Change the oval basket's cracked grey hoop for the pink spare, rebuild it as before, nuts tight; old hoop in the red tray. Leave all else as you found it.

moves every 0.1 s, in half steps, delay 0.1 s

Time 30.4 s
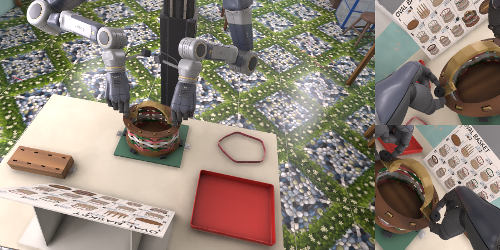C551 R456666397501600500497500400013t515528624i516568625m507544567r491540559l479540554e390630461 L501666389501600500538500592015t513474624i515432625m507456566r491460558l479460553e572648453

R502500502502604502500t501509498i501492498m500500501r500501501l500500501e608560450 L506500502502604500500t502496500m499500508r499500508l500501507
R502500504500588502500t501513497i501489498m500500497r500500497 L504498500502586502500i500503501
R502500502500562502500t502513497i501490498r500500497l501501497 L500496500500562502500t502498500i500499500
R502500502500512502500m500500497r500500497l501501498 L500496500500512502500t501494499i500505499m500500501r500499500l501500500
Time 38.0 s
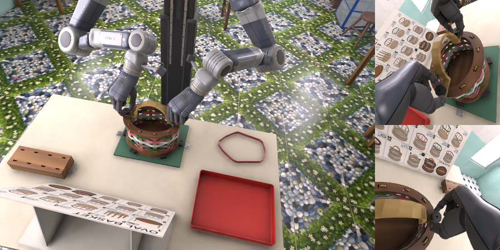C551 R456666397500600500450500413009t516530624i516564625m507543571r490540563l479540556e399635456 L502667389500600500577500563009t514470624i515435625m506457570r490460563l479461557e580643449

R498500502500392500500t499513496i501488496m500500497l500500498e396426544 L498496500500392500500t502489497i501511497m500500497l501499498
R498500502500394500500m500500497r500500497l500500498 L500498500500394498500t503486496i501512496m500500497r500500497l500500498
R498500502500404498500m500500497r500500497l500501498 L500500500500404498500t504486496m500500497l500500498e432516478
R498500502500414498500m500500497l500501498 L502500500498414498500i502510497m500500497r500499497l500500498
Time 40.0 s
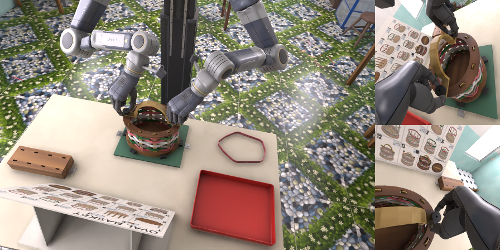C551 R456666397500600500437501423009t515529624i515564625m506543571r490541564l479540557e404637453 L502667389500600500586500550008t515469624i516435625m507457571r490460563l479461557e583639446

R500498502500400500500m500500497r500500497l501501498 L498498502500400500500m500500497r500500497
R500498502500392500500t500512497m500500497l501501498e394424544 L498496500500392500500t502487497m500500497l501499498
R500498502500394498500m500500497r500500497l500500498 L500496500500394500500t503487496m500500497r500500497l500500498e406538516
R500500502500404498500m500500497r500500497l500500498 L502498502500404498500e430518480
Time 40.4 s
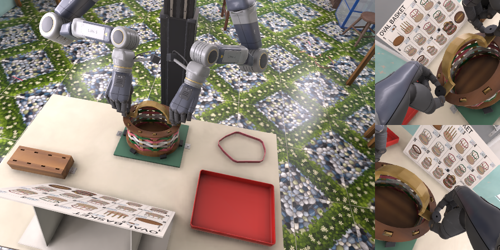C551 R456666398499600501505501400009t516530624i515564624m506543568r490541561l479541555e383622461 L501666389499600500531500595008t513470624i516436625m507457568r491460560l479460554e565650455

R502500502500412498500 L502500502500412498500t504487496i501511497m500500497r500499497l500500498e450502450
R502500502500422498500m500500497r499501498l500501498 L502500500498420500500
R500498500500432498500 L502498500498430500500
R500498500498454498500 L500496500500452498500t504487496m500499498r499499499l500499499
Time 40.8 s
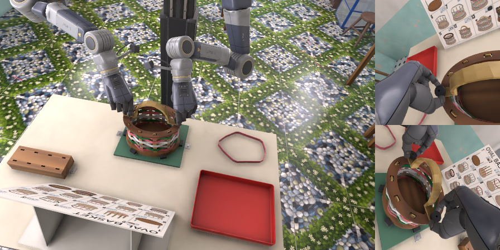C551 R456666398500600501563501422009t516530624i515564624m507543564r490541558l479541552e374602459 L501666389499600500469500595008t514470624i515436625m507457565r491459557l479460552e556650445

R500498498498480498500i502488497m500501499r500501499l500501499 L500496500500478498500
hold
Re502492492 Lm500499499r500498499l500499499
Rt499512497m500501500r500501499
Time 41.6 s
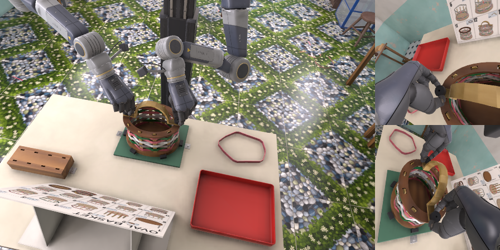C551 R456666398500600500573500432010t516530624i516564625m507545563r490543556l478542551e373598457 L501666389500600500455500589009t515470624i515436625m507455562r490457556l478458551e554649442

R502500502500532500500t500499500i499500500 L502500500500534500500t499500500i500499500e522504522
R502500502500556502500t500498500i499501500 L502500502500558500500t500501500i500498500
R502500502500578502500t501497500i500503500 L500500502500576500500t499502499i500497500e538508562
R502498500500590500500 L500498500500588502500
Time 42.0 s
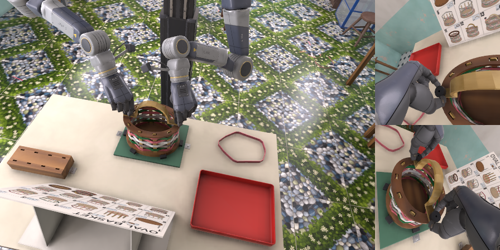C551 R456666398500600501548501412013t516528624i515566625m507545563r490543556l478542551e377613461 L501666389501600500486500599013t516472624i515434625m507455562r490457556l478458551e560651451

R500498498500594500500 L502496502500594502500e562488526
R502498500500598502500t500501500i500499500 L502498502498598500500t500499500m499502512r500503510l501503509
R502498500500604502500t499500500m500499504r500499504l500498502e600574454 L502502502500604500500t501495500i501504500m499502511r500503509l501503508
R502500500500604502500t498504500i499497500m500499511r500498510l501497509 L502502502502604500500t501491499i501508498m500500505r500501504l501501504
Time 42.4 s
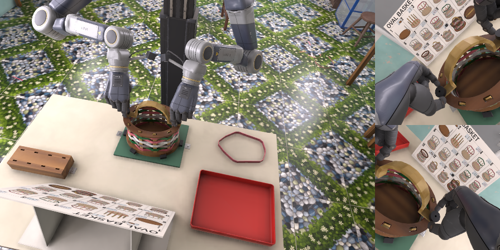C551 R456666398501600500479501402014t517527624i516567625m507545563r490543556l478542551e395632457 L501666389501600500554500584013t515473623i515433625m506457568r490459560l479460555e576645451

R502500502500592502500t499503500i500499500l501497508e594542454 L502498502502592502500t501488497i501512497m500500497r500500497l501499498
R502502504500562502500t500508498i501495498m500500505r500499505l501499504 L500496500500564502500t500488497i501512497m500500497r500500497
R502500502500506502500t501512497i502490497m500500498r500500498l500501498 L500496500500508502500t499489497m500500497r500500497l500500498
R500500502500454500500t501513496i501488497l501500497 L498498502500456502500t498488497i502512497m500500497r500500497l500500498
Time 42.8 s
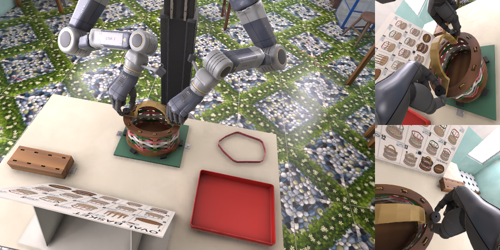C551 R456666397500600500430500428010t515529624i516565625m507544573r490540565l479539559e407638451 L502666389501600500590499543010t517471624i515435625m506457569r490459561l479460555e585637443

R498498502500418500500m500500497r500500497l501500497e416464536 L498500504500420500500t497491498i501509498l500500498
R498498502500400500500t501513496m500500497r500500497l501500498 L498498502500400500500t499495499i501506499m500500497r500499497l500499498
R498500502500394500500i502488497m500500497l500500498e394424544 L500498500500392500500t502493498i501507498l500499498
R500500502500394500500m500500497r500500497l500500498 L502498500500394498500t504491498i501508498m500499498e406540516
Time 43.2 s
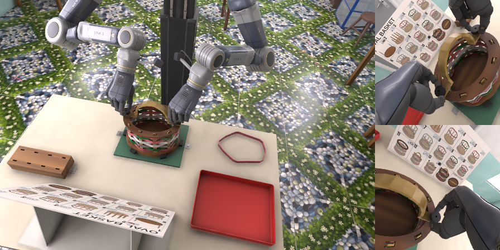C551 R456666397500600500485500401009t516530624i515564625m507544569r490540561l479539555e388627459 L501666389499600500548500587010t513471624i516435625m506457565r490459557l479460553e570648454

R500500502500402498500 L502500500500402498500t504489497i501509497r499499499l500499499e430518476
R500500502500410498500m500500497r500501497l500501498 L502500500498410498500t504487497i501510497m500499499l500499499
R500498502500420498500 L502498500498422498500m500499499r499499499
R500498500500432498500t500511497i502489497 L500498500500434500500t503487497e464486436
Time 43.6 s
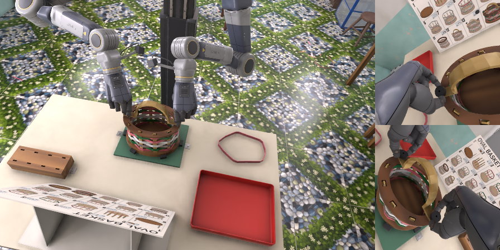C551 R456666398499600500547501411009t516530624i515564625m507544566r490540559l479540553e376611461 L501666389500600500487500599010t514471624i516436625m506456564r490458556l478459551e559651450

R502498500500474498500t500505499i501495499r500499500 L500498500500474500500t501494499i500504499
R502500500500524500500t500499500i500501500m500500502r500499501l500499501 L500498500500524498500t500501500i500499500m500501501
R502500502500560500500t500498500i500502500 L502500502500560498500t500502500i500498500r500500501e530508548
R502500500500578500500t500497500i499503500 L502500502500578500500t500502500i500498500
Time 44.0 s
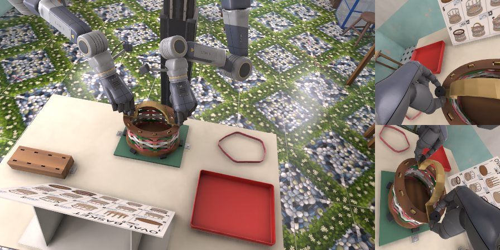C551 R456666398500600500563500422010t515529624i516565625m507544565r491540558l479540552e374603459 L501666389500600500468500595011t514472624i516435625m506455563r489458556l478458551e557650445

R502498498500588500500i500502500e554598500 L500498500500588500500e548500548
R502498498500598502500 L500498500500598500500e572482512
R502498498500604502500t500501500i500499500 L504500500500604500500i500502500m500500502r500501501l500501501
R502500500500606502500t500501500m500500503r500500503l500500502 L504500502500606502500i499500500m500500506r500500503l500500503
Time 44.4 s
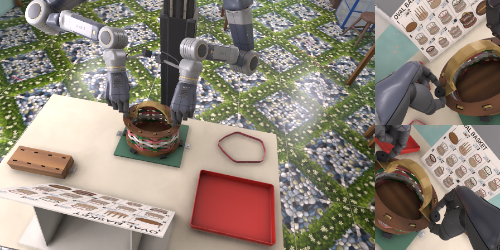C551 R456666397501600500493500400014t515526624i515568625m507544566r491540558l478539553e390628458 L501666389501600500542499591014t514474624i516433625m506456564r490458557l478458551e572647453

R502500504500602502500t500504500i500496500m499500508r500500508l500500507e604558450 L504500502500602502500t501496500i499502500m500500510r500502509l501502508
R502500506500584502500i500497499m499500507r500500507l500500506 L504498500500584500500i500501500
R502500504500554502500t501508498i501493498m500500502r499501502l501500502 L502496498500552500500t501491498i501507498m500500503r500501504l501501504
R500500502502502502500t501510497i501489497m500500497r500500497l501501497 L500498500500500502500t501488497i502512497m500500497r500500497l500500498
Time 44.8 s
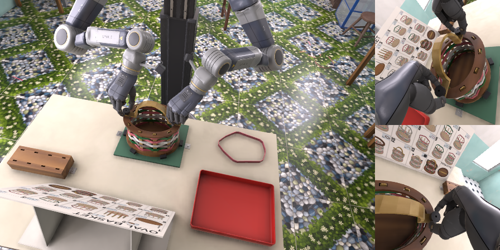C551 R456666397501600500432500427011t515528624i515566625m506543573r491540565l478539559e408638451 L502666389501600500589500545011t515471624i515434625m506456573r490460565l479461558e585637442

R500500502500452502500l501501497e454480516 L498500504500454500500t501487496i502512496r500500497l501500497
R498498504500418500500t501510497i501489497m500500497r500500497l501500498 L498498504500420500500i501512497m500500497r500500497
R498498504500400500500t500507498i501493498m500500497r500500497l500500498e398444546 L498498502500400500500t502487496m500500497r500500497l501499498
R500500502500392500500m500500497l500500498 L498496500500392500500m500500497l500500498
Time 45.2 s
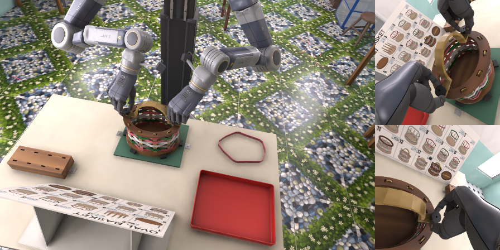C551 R456666397500600500457500410009t516529624i515564625m506543570r490540562l479540556e399634455 L502666389500600500572500569008t514470624i516436625m506456570r490460562l479460556e580642449

R500500502500394500500t499509498i502492498m500500497r500500497l500500498e404410536 L498498500500394500500m500500497r500499497l500500498e408538514
R500500504500402498500t499510498i502490498m500500497r500501497l500501498 L500500502500402498500m500500497r500499497l500500498e432518476
R500500502502410498500t499512497i502489497m500500497l500501498 L502500502500408498500
R500500500500420498500i501487496l500501498 L502498500498420500500t504487497m500500497r500499498l500499498e456492436
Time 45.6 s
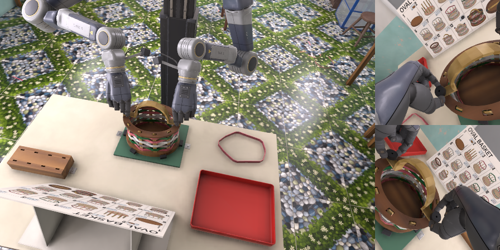C551 R456666398499600500539500408009t516530624i516565625m507543565r491540558l479540553e376610461 L501666389500600501496499600009t513470624i515436625m507456566r490459558l479460553e560651450

R498500500500434498500m500501499 L500498500498432500500t504488497i502510497
R498498498500474498500t500505499i501495499 L500498500500472498500t502494499i501504499m500500499l500500499
R500498498500524500500t500499500i501501500m500500501l500500501 L500498500500522498500t499500500i500499500m500500502r500501501l500501501
R500500500500560500500t500498500i501502500 L502500502500560500500t500501500i500498500m500500502e532508550
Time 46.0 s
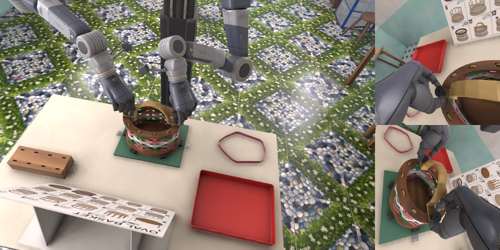C551 R456666398500600501566500425010t517530624i516565625m507544564r491541557l478541551e374602459 L501666389500600500464500593010t514471624i516436625m507456564r490458557l478459552e557650445

R500500500498578500500t500497500i500503500 L502498502500578500500t500502499i500497500
R502498500498588500500t500498500 L502498500500586500500i500498500e548498548
R502498498500598502500 L502498500500596500500t499502500
R502498498500604502500t499500500i499500500m500500509r499499509l501498507e592588458 L502500500500604500500t499499500i500502500e592462484
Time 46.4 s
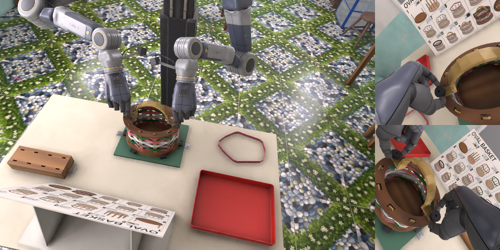C551 R456666398501600500522500402013t516527624i516568625m507544565r491541557l478541552e380618462 L501666389500600500514500599014t514473624i515433625m507456565r490460558l478460553e563650454

R504500500500606502500t499505499i500495499m500500508r499500508l501498506 L504502502500608500500t500499500i500501500m500500502r500500502l501500502
R504500500500602502500t500510498i501491498m500500503r500501503l500499502e604558448 L506500502500602500500t502496500i500503500m500500509r500500508l501501507
R502500504500584502500t501513497i501488497m500500497r500500497l500500497 L504498500500584502500t502499500i500501500
R502500504500554502500t502513497r500500497l501500497 L500496500500552502500t502494499i501506499m500500504r500500504l500500503
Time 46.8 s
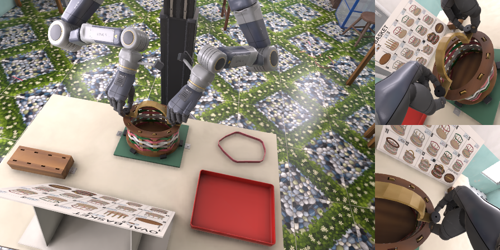C551 R456666397501600500447500415011t514528624i516564624m507543572r490541564l479539558e401635453 L501666389501600500579499561013t514473624i515433625m507457568r490460561l479461555e582640446

R500500502500502500500t503513497i501490497m500500497r500500497l501501498 L498496502500500502500t501490497i501511497m500500497r500499498l500499498
R500500502500452500500m500500497r500500497l501501498e454480516 L500500504500454500500t501488497i502513497m500500497r500500497l501500497
R500498502500418500500i502489497m500500497r500501497l500501498 L500500504500420500500t501487497i501512497m500500497r500500497l501499497
R500500502500398500500t501512497m500500497r500501497l500500498e398442542 L498498502500400500500m500500497r500500497l501499498
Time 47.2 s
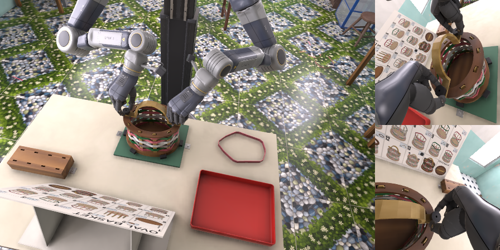C551 R456666397500600500448500414009t515530624i515564624m507543567r490540559l479540554e399634454 L502666389500600500578500562009t515470623i516435625m507457570r490459563l479461556e581642449

R500500502500392500500 L498498500500392500500i501512496l501499498
R500500502500394500500m500501498r500501498l500501498e406410534 L500498500500394500500m500500497r500500497l500500498e404540514
R502500502500402500500 L500500500500402498500t504487496m500500497l500500498e428516478
R502500502502410498500 L500500502500410498500i502511497m500500497r500499497l500500498e446500448
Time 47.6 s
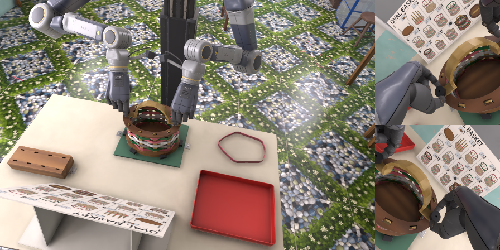C551 R456666398499600500524500403009t516530624i515564624m507544564r490542557l479541551e379615461 L501666389499600500513500599009t514471624i515436625m507457567r490459559l479460554e563651452

R502500502502422498500t500512497m500501499r499501499l500501500 L502498502500420500500
R502500502500434498500 L500498500500430500500m500499498l500499498
R502500500498456498500 L500498500498454498500r499499498
hold
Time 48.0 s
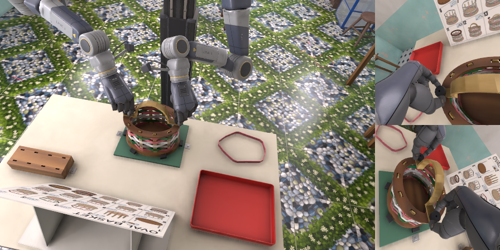C551 R456666398500600500568501426009t515530624i515564625m507545563r490543556l478542551e373599457 L501666389499600501463499593009t514471624i516436625m507456564r490458557l479460552e556650444

L500498500500496500500
R502500500
Rt499511497i501490497 Lt503488497i501510497m500499499r500499500
Rt500505499i501496499 Lt501495499i500505499
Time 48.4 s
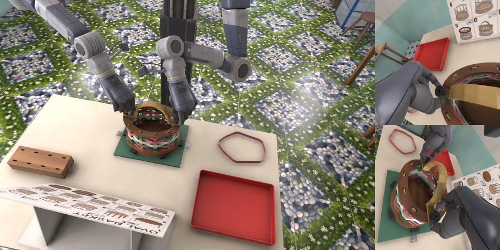C551 R456666398500600500573500432010t515530624i516564624m507545563r490543556l478542551e373596457 L501666389500600500455500589009t514470624i516436625m507456563r490458556l478459551e554649442

R502500502500502500500t500499500i500501500 L500498500500502500500t500501500i500499500m500501500r500501500
R502500502500522500500t500498500i500502500 L500498500500524500500t500502500i500498500m500501501r500501500e516502512
R502502502502552500500t500498500i500503500 L500500500500554500500t500503500i500497500
R502500502500574502500 L502500502500574500500e540510562
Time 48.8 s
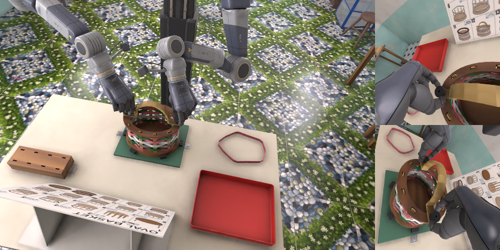C551 R456666398500600500568500427012t515528624i515565625m507545563r490543556l478542551e373599457 L501666389500600500461500592012t514472624i515435625m507456563r490458556l478459551e555649443

R502496502498584502500t500499500 L502498504500582500500
R502496500498588500500 L502498502498586500500e554494538
R502498500500588500500 L504498500498588500500t501501500m500501504r500500503l500500502
R502500500500588502500t500498500m500499504r500500503l501498502e580572464 L504500500500588500500i500499500m499500506r500501503l500501503
